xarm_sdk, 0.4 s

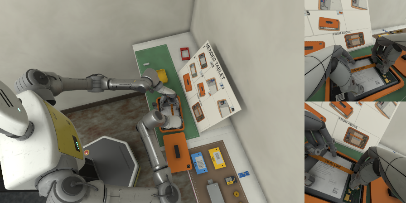R 594 -93 12, 7 11 -99, 88 -47 1, 1, tips 18 38 123, 19 63 124, 7 48 69, -11 46 61. L 616 -6 23, -27 -51 -82, -91 42 4, 47, tips 11 -7 134, 17 -94 136, 6 -47 78, -11 -43 70. Base. Camera 373 -367 1075, 15 39 -91, 88 -47 -6
right.set_servo_cartesian([594.3, -93.0, 11.7, 179.3, -7.4, 62.3])
right.set_gripper_position(11)
right.move_thumb(17.5, 38.1, 123.2)
right.move_index(19.1, 63.2, 124.2)
right.move_middle(7.0, 48.1, 68.8)
right.move_ring(-10.9, 46.1, 61.2)
left.set_servo_cartesian([615.7, -5.6, 23.0, 177.5, -35.2, -113.4])
left.set_gripper_position(386)
left.move_thumb(11.4, -7.0, 134.5)
left.move_index(16.6, -93.6, 135.7)
left.move_middle(6.4, -47.0, 78.1)
left.move_ring(-10.5, -43.4, 70.2)
base.move(0.0, 0.0, 0.0)

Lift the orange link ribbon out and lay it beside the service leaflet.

right.set_servo_cartesian([594.5, -92.8, 16.6, 179.2, -7.4, 62.1])
right.set_gripper_position(0)
right.move_thumb(20.5, 62.0, 112.2)
right.move_index(23.1, 42.6, 111.8)
right.move_middle(7.0, 48.6, 68.0)
right.move_ring(-10.9, 46.1, 61.1)
left.set_servo_cartesian([614.5, -5.4, 15.8, 177.6, -35.1, -113.3])
left.set_gripper_position(390)
left.move_thumb(10.9, -6.9, 133.8)
left.move_index(15.4, -93.9, 135.6)
left.move_middle(6.4, -47.0, 78.0)
left.move_ring(-10.5, -43.4, 70.1)
base.move(0.1, 0.0, 0.0)
